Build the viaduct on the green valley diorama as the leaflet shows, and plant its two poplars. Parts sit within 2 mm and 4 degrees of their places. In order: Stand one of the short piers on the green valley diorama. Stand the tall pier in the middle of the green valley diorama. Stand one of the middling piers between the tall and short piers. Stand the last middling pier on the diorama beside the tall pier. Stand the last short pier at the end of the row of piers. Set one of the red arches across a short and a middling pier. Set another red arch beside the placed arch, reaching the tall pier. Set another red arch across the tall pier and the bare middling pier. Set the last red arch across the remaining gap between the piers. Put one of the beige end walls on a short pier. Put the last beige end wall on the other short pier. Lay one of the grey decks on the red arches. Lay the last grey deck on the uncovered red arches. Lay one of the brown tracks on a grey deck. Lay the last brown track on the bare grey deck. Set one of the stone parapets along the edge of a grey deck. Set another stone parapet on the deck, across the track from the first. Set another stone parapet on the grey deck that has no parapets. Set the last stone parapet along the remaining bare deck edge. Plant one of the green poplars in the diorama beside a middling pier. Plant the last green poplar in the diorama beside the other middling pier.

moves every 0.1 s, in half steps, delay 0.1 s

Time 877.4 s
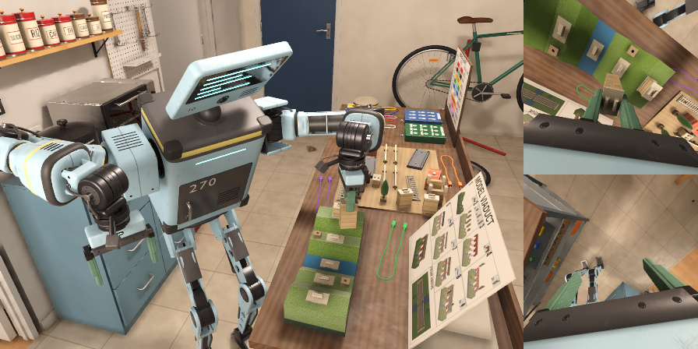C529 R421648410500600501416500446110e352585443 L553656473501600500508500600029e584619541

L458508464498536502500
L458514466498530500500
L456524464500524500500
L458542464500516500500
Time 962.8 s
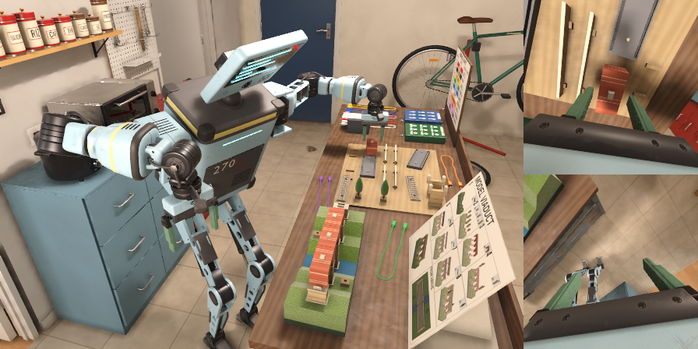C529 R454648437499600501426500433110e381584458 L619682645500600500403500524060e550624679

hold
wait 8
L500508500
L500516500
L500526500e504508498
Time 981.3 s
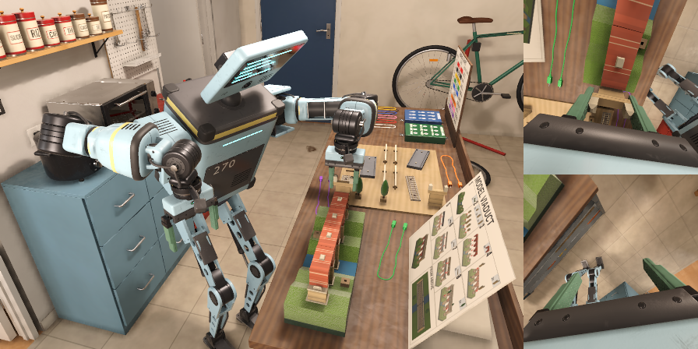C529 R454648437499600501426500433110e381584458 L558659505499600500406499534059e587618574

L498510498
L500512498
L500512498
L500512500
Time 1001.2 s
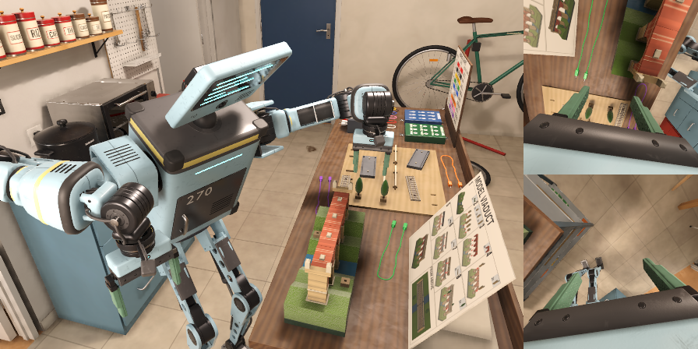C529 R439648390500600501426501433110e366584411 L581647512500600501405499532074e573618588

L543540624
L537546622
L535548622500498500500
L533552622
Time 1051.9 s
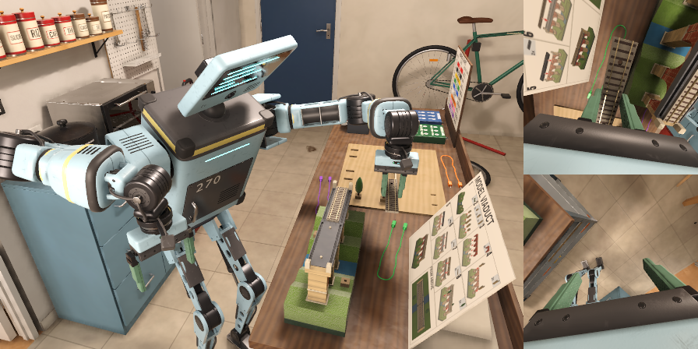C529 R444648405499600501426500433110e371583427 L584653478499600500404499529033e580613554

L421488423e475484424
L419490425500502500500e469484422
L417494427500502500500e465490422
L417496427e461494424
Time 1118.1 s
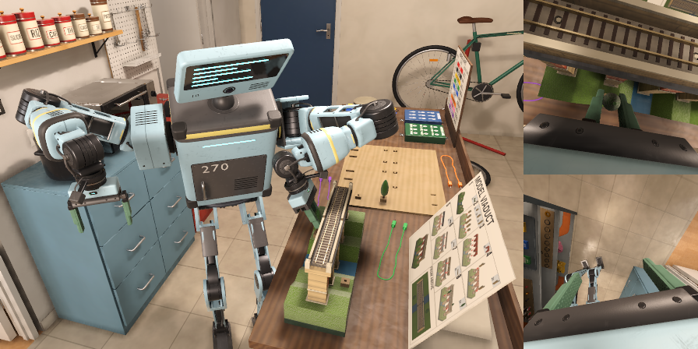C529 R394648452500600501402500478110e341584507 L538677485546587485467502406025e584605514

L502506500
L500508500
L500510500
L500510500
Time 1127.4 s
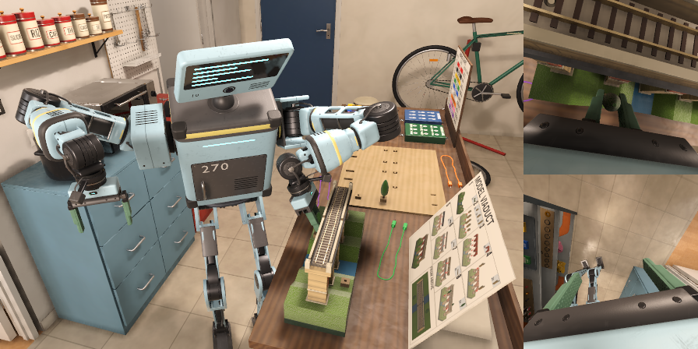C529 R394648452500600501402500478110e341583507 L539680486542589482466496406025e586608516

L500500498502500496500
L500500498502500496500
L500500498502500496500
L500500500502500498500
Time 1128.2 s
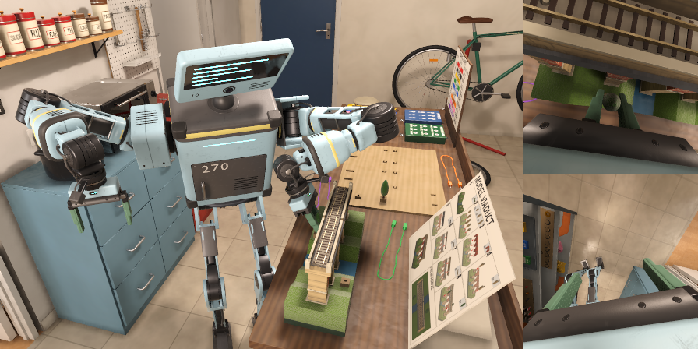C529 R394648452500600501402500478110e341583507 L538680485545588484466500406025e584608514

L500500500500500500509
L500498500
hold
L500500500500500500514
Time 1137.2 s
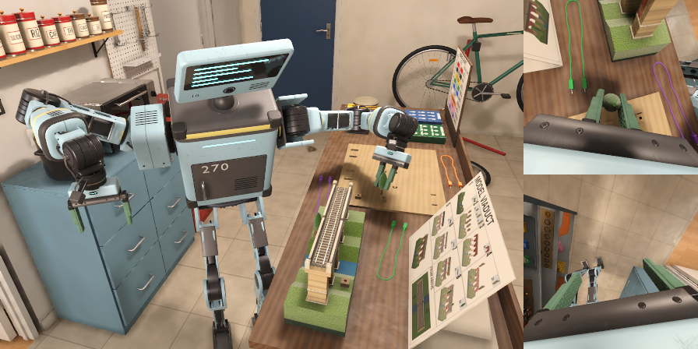C529 R394648452500600501402500478110e341584507 L592671521463587467433500574025e598641610

L453494406500534500500e551448404
L451494406500534500500e545442396
L453492406498532500500
L453496408500532502500
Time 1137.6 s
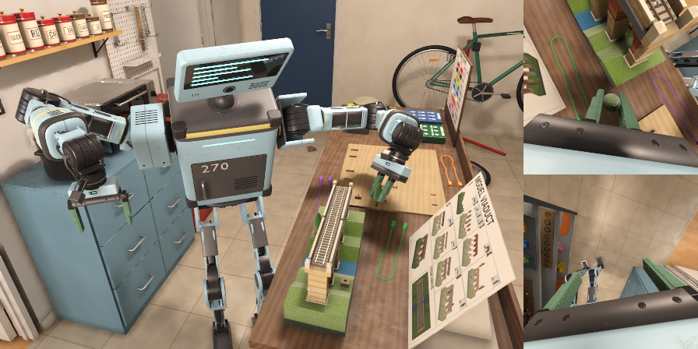C529 R394648452500600501402500478110e341584507 L582669501456587478454500589025e608629587

L455492406498532500500
L455494406498534500500
L455494406498534500500e489450374
L455494406500532500500e477452372
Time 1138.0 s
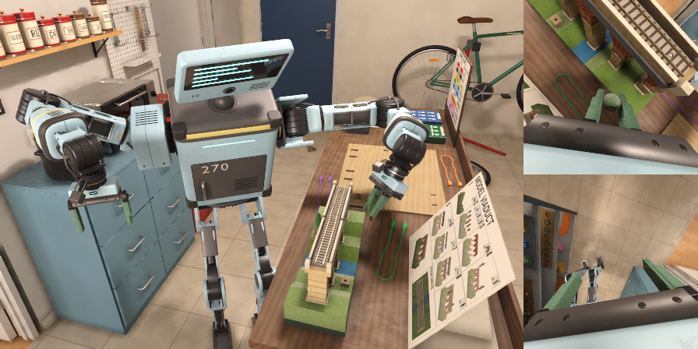C529 R394648452500600501402500478110e341584507 L572668481451587489478500598025e608617560

L455492406500532500500
L453494408500532500500
L455494410498534500500
L461496416498534500500
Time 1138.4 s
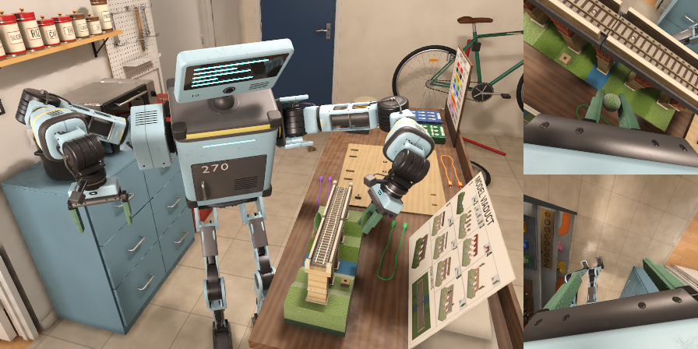C529 R394648452500600501402500478110e341584507 L562667461450586502503499600025e599612533

L465498426500534500500
L469500438500534500500e433502411
L474504448500532500500
L474514444500520498500
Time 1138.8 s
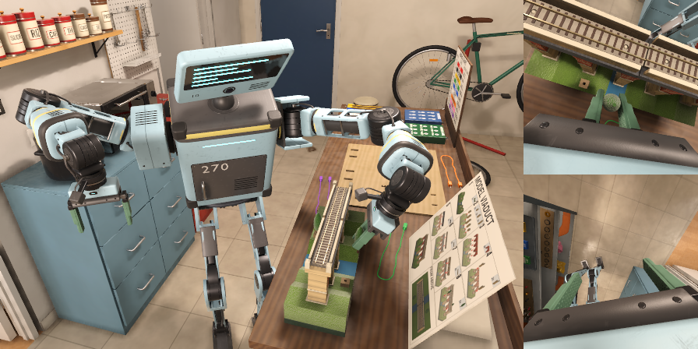C529 R394648452500600501402500478110e341584507 L555666446451586515528500596025e585613513

L471528440
L482532456
L492530480
L500520496
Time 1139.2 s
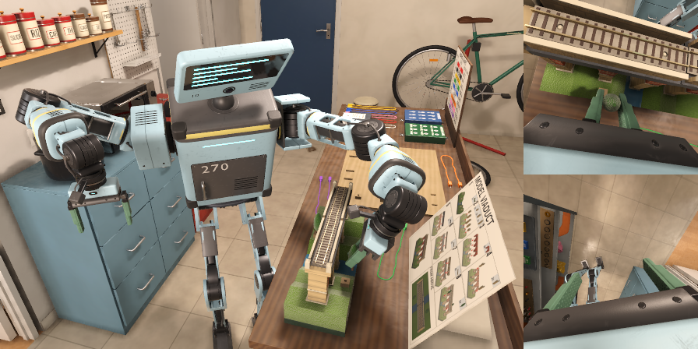C529 R393648452500600501402500478110e341584507 L550672436453586518534499594025e574618503

L502512500
hold
hold
hold
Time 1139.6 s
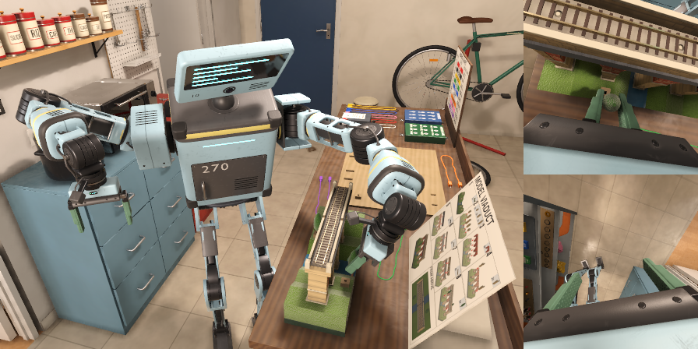C529 R394648452500600501402500478110e341584507 L550674435453587517534500594025e574619503

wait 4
L494502500498500502500
L488506498
L484508496
L484508496
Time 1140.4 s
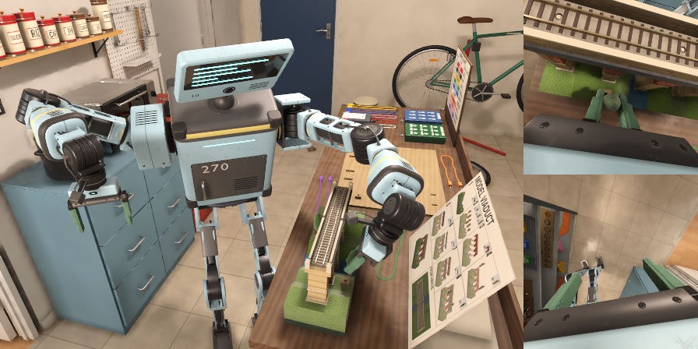C529 R394648452500600501402500478110e341584507 L548675435452586517534501594025e574620503

L488508498
L494506500
L496506500
L496506500
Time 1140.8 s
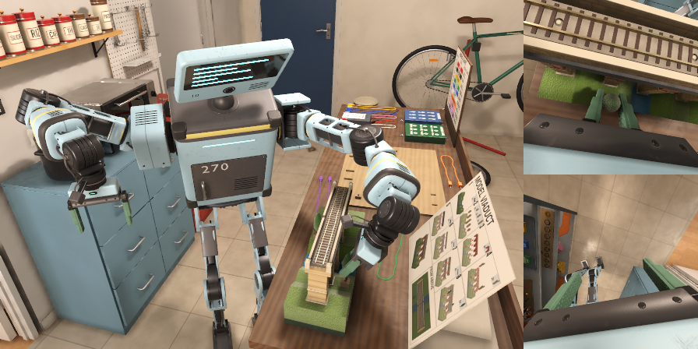C529 R394648452500600501402500478110e341584507 L546676435452586517534501594025e574620502

L498508500
L500508500e500496504
L500510500
L500510500
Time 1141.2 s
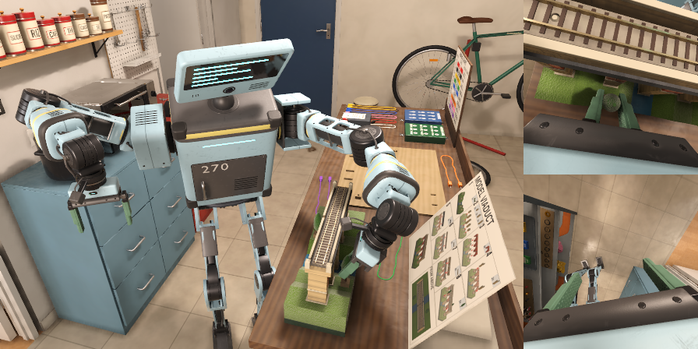C529 R394648452500600501402500478110e341584507 L546678435452586516534501594025e574620502

L500510500500500500500
L500508500
L500506500
hold
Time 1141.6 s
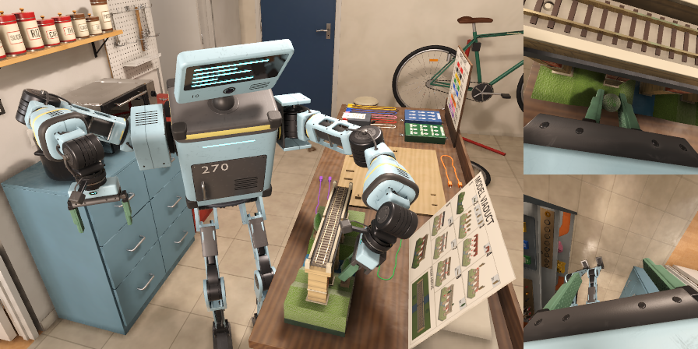C529 R394648452500600501402500478110e341584507 L546680435452586516534501594025e574621502

hold
L500500500500500500509
hold
L500498500500500500509
L500498500500500500514
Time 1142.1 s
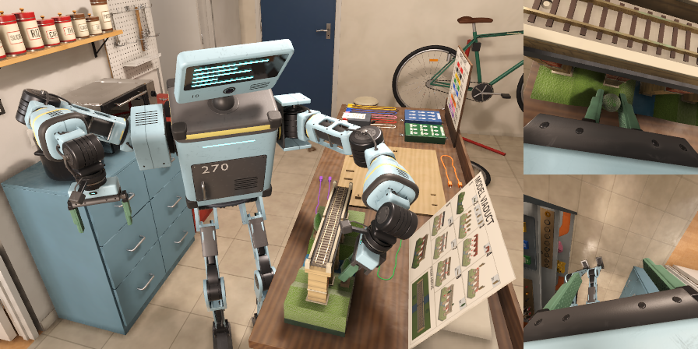C529 R394648452500600501402500478110e341584507 L546680435452586516534501594026e574621502

hold
hold
hold
hold
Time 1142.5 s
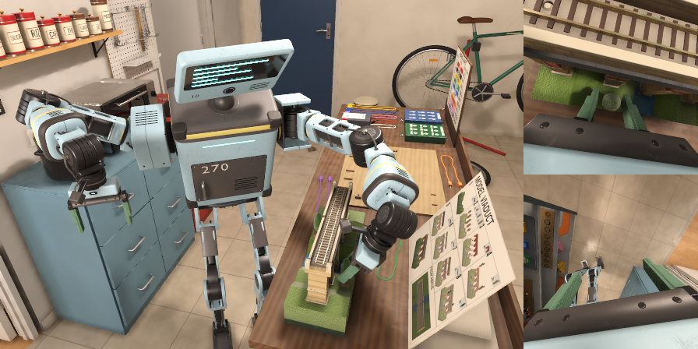C529 R394648452500600501402500478110e341584507 L545680435452586516534501594040e574621502

hold
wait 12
L500502500498500498500
L500502500496500496500
L502500500498500496500
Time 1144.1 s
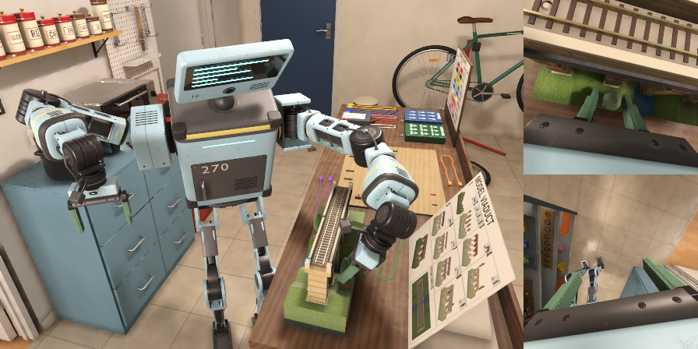C529 R394648452500600501402500478110e341584507 L545680435453587515534502594040e575621503

L502500500498500496500
L500502500498500496500
hold
hold
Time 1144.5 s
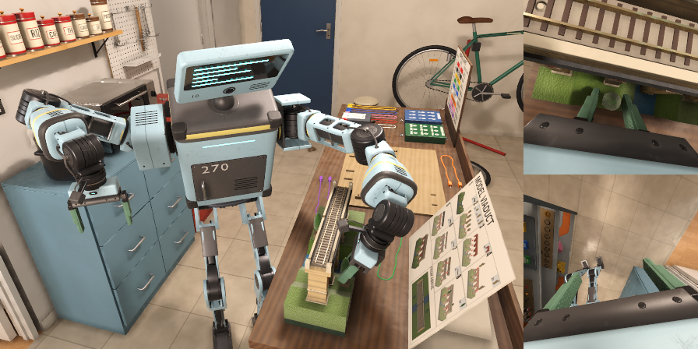C529 R394648452500600501402500478110e341584507 L546680435455588514534502594040e575620503

L500500500500500500460
hold
hold
hold
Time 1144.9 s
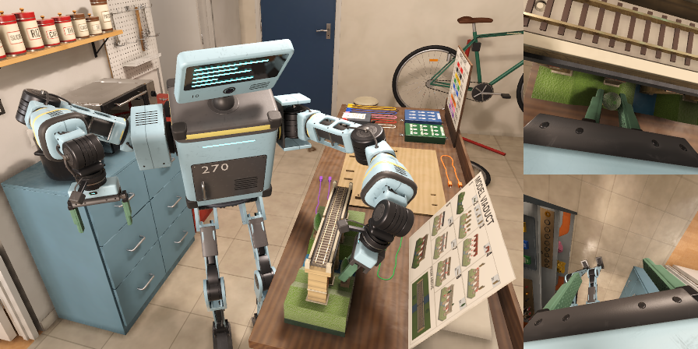C529 R394648452500600501402500478110e341584507 L546680435455588514534502594025e575620503

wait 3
L500500500500500502500
L500500500502500502500
L500500500502500504500
L500500500504500504500
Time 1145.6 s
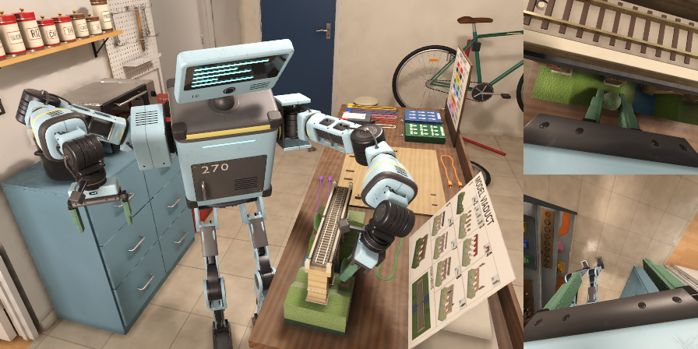C529 R394648452500600501402500478110e341584507 L546680435454588515534502594025e575621503

L502500500504500504500
L502500500502500504500
L500500500
hold
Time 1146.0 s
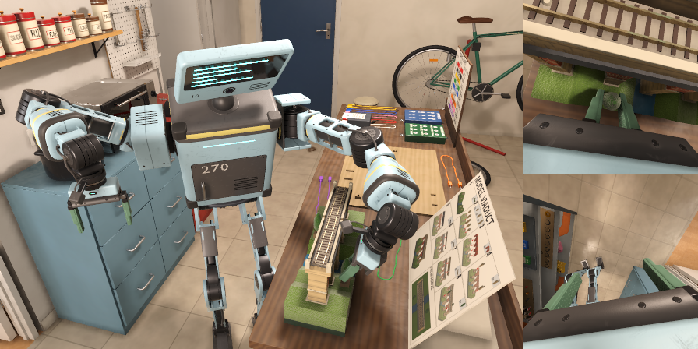C529 R394648452500600501402500478110e341584507 L546680435452586516534501594025e574622502

hold
L500500500502500500509
hold
L500500500500500500509
L500500500500500500514
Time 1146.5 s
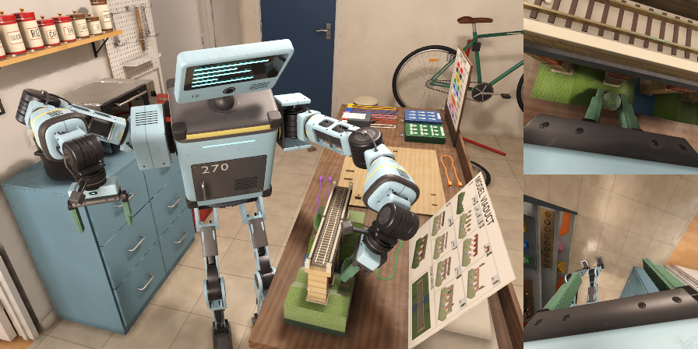C529 R394648452500600501402500478110e341584507 L546680435452586517534500594026e574622502

hold
hold
hold
hold
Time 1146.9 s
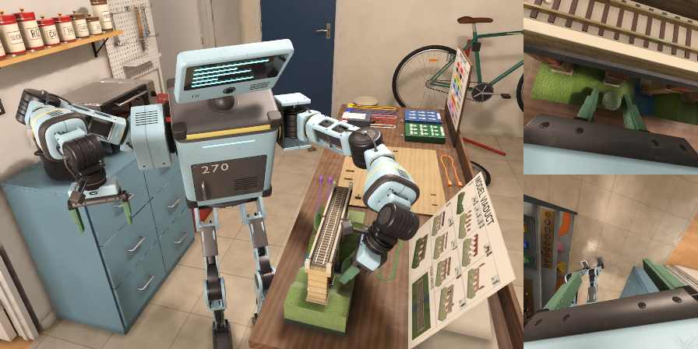C529 R394648452500600501402500478110e341584507 L546680435452586517534500594040e573622502

hold
hold
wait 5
L506490498
L514476496
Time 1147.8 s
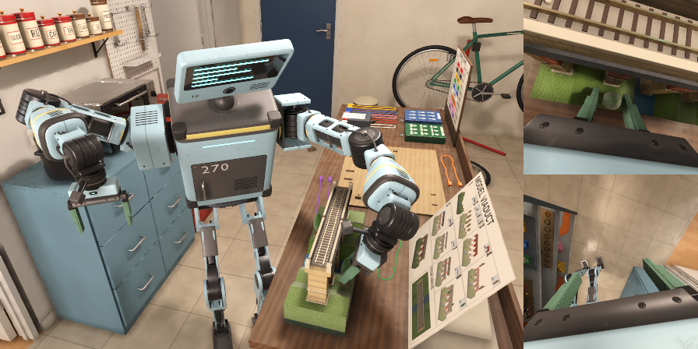C529 R394648452500600501402500478110e341584507 L546680435452586517534500594040e573622502

L524454492
L536438492
L550430510e506466510
L558430532e532458530
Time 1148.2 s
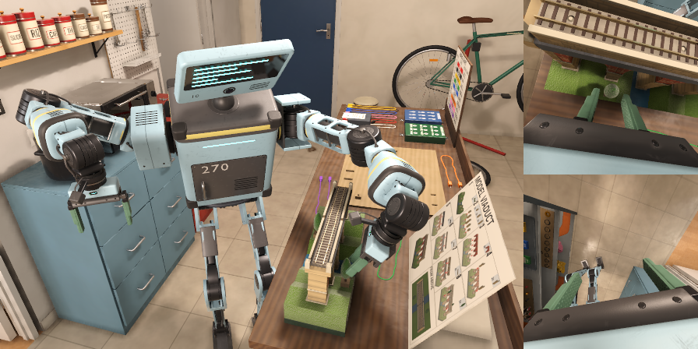C529 R394648452500600501402500478110e341584507 L552669433452586517534500594040e572617502

L560436543e544458542
L552450544e542472542
L538464532
L524480520
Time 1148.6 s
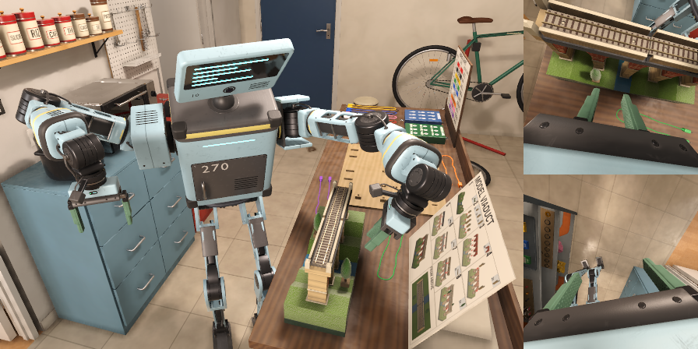C529 R394648452500600501402500478110e341584507 L564657442452586516533501594040e581611510

L510488508
hold
hold
hold
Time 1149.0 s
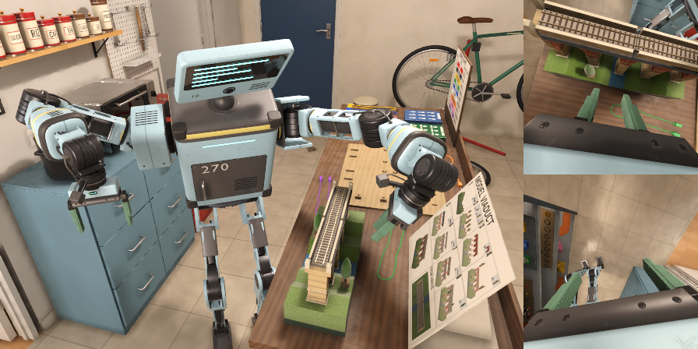C529 R394648452500600501402500478110e341584507 L566655443452586517534501594040e582610511

hold
hold
hold
hold
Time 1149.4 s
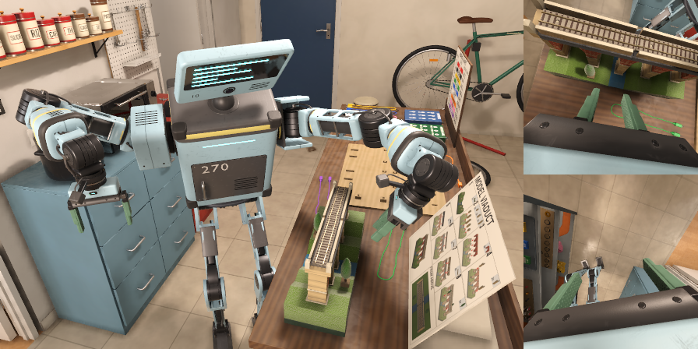C529 R394648452500600501402500478110e341584507 L566655443452586517534500594040e582610510

hold
hold
hold
hold
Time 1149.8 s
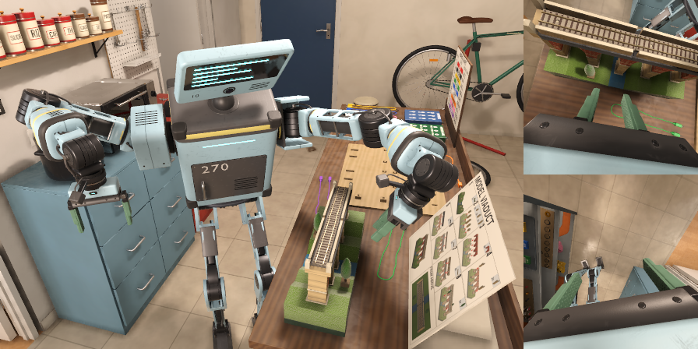C529 R394648452500600501402500478110e341584507 L566655443452586517534500594040e582610510

done
